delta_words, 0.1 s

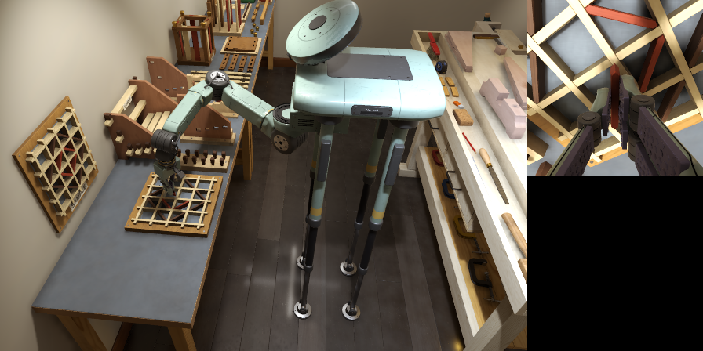R -373 1056 1081, -11 99 9, -64 -1 -77, 7. Base. Camera 1133, -1 68 74, 100 1 0

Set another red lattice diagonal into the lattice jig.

R right 46 down 4 away 4 cw 9 close 7 B500500500
